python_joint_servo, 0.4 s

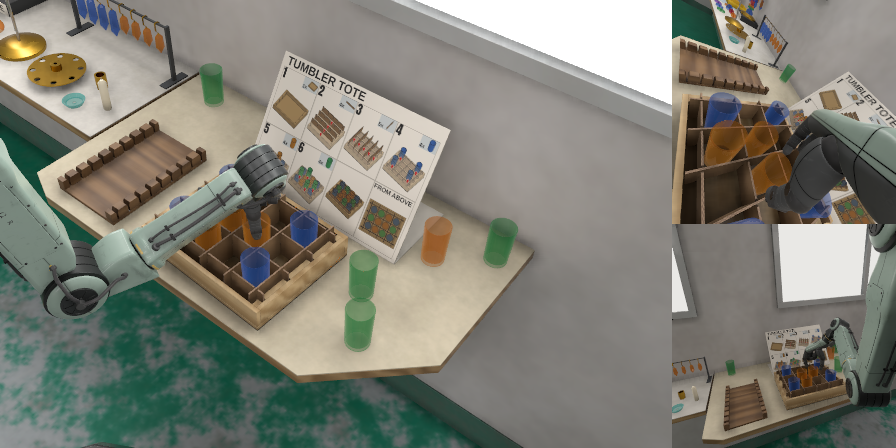R joints 23 8 106 33 -95 -57, 546 -64 123, 1 0 -100, 73 68 0, 39, tips 19 17 148, 19 95 150, 8 54 77, -14 52 68. Torso joints 752. Base. Camera -168 -810 1160, 55 43 -72, 64 -77 3
arm.servo_j([0.396, 0.137, 1.851, 0.584, -1.661, -0.993])
arm.gripper.move(0.039)
arm.move_thumb(0.019, 0.017, 0.148)
arm.move_index(0.019, 0.095, 0.150)
arm.move_middle(0.008, 0.054, 0.077)
arm.move_ring(-0.014, 0.052, 0.068)
torso.move(0.752)
base.move(0.000, 0.000, 0.000)

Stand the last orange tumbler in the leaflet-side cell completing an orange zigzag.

arm.servo_j([0.467, 0.214, 1.826, 0.530, -1.632, -0.841])
arm.gripper.move(0.047)
arm.move_thumb(0.019, 0.011, 0.148)
arm.move_index(0.019, 0.101, 0.150)
arm.move_middle(0.008, 0.052, 0.088)
arm.move_ring(-0.013, 0.049, 0.078)
